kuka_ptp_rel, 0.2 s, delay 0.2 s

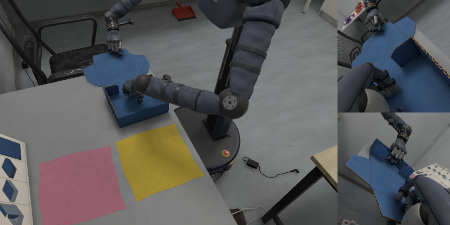R joints 19 47 -46 60 137 -69 -119, 429 -259 791, 8 53 -85, 12 84 53, 21, tips 17 22 106, 17 73 107, 6 44 74, -10 40 66, -21 39 60. L joints 33 36 -63 93 76 -50 -49, 432 66 820, 1 -7 -100, -9 99 -7, 28, tips 15 -26 125, 21 -68 125, 4 -68 125, -13 -69 121, -28 -70 109. Torso joints 797. Base. Camera 621 798 1633, -27 -58 -77, -93 36 6

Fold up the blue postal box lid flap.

R: PTP_REL {A1 -0.19, A2 0.13, A3 0.08, A4 0.24, A5 0.06, A6 0.10, A7 -0.09}
L: PTP_REL {A1 0.12, A2 0.35, A3 0.01, A4 1.23, A5 -0.76, A6 -0.25, A7 1.24}
L: GRIP(29.2)
